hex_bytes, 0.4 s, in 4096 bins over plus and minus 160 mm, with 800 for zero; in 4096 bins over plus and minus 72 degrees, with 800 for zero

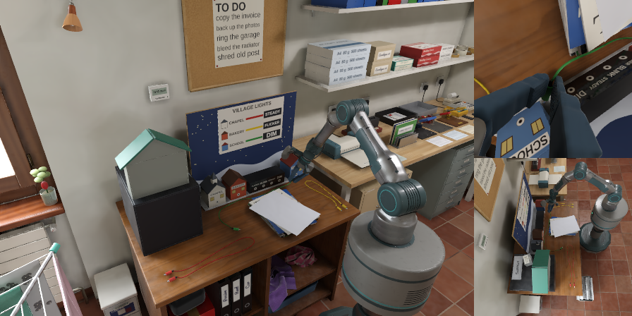R 302 1044 1547, -43 90 6, -89 -43 14, 9. Base. Camera 1106, 0 50 86, 100 1 0

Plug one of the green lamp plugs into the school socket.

66B6297B57D491D5AEFF2800800800
